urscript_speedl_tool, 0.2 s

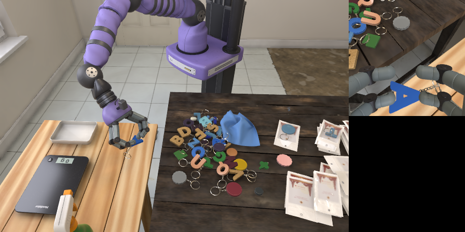R -132 583 517, 54 70 -47, -65 0 -76, 22, tips 18 -20 129, 18 18 129, -18 22 130, -18 -22 130. Camera 1379, -2 67 74, 100 3 0

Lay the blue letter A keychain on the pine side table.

speedl(in_tool([-0.219, 0.035, -0.065, -0.11, -0.04, 0.12]), a=5)
rq_move(210)
set_thumb([0.000, 0.000, 0.000])
set_index([0.000, 0.000, 0.000])
set_middle([0.000, 0.000, 0.000])
set_ring([0.000, 0.000, 0.000])
